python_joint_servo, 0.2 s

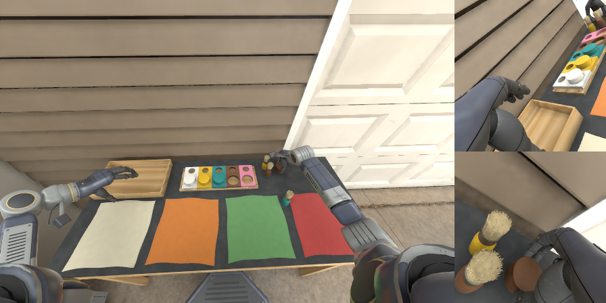R joints 48 47 -67 70 28 -57 24, 615 -310 35, 0 0 -100, 99 -14 0, 47, tips 15 14 124, 24 75 125, 6 76 125, -9 40 62, -21 39 56. L joints 96 43 -66 88 96 -77 -66, 441 386 153, 32 -27 -91, -69 58 -42, 96, tips 15 12 123, 21 -106 124, 4 -106 125, -13 -107 122, -28 -104 102. Torso joints 611. Base. Camera 114 -3 674, 70 -3 -72, -4 -100 0
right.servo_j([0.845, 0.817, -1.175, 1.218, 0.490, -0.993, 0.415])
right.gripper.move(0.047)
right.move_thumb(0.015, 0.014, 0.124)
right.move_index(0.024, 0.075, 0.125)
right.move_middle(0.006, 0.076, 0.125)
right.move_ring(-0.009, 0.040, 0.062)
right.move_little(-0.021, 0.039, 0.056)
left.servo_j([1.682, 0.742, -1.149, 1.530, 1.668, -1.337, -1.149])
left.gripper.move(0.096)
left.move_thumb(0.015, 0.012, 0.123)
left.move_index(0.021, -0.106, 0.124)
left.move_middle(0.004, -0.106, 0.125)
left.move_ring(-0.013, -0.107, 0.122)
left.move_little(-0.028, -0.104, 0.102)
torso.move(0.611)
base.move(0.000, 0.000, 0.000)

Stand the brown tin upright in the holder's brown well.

right.servo_j([0.847, 0.819, -1.174, 1.222, 0.492, -0.996, 0.413])
right.gripper.move(0.033)
right.move_thumb(0.016, 0.031, 0.121)
right.move_index(0.023, 0.066, 0.124)
right.move_middle(0.006, 0.067, 0.123)
right.move_ring(-0.010, 0.040, 0.059)
right.move_little(-0.020, 0.040, 0.054)
